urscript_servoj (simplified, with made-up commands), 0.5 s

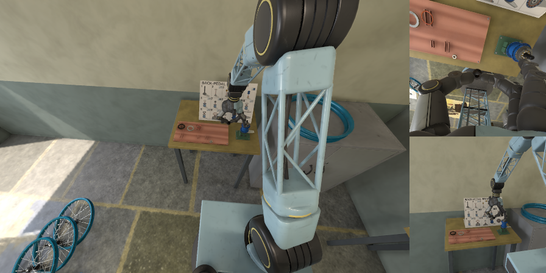R joints -19 29 -11 111 9 41 85, 659 112 183, 1 1 -100, 14 -99 0, 11, tips 0 -19 158, 30 95 176, 0 15 160, -30 95 176. Torso joints 554. Camera 14 209 867, 61 5 -79, 8 -100 0
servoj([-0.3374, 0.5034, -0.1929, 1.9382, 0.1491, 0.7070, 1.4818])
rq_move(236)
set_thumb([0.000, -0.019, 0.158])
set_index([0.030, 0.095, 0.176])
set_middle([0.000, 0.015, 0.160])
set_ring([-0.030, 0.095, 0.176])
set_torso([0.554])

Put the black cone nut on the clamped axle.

servoj([-0.1164, 0.5253, -0.1056, 1.8842, 0.0907, 0.7321, 0.9943])
rq_move(255)
set_thumb([0.000, -0.015, 0.156])
set_middle([0.000, 0.007, 0.156])
set_ring([-0.030, 0.094, 0.176])
